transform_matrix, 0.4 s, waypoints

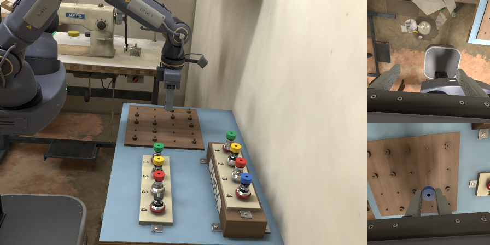R 529 -200 956, 0 0 -100, -2 -100 0, 26. L 356 207 1123, 0 0 -100, 0 -100 0, 110. Base. Camera 430 -1270 1451, 13 88 -46, 99 -9 11
right matrix: 1.000 -0.023 -0.002 0.529 -0.023 -1.000 0.002 -0.200 -0.002 -0.002 -1.000 0.956; gripper: 0.026
left matrix: 1.000 0.000 -0.002 0.356 0.000 -1.000 0.000 0.207 -0.002 0.000 -1.000 1.123; gripper: 0.110
base: 0.000 0.000 0.000

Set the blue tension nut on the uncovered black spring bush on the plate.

right matrix: 1.000 -0.023 -0.003 0.512 -0.023 -1.000 0.000 -0.367 -0.003 0.000 -1.000 0.957; gripper: 0.016
left matrix: 1.000 0.000 -0.001 0.356 0.000 -1.000 0.001 0.206 -0.001 -0.001 -1.000 1.123
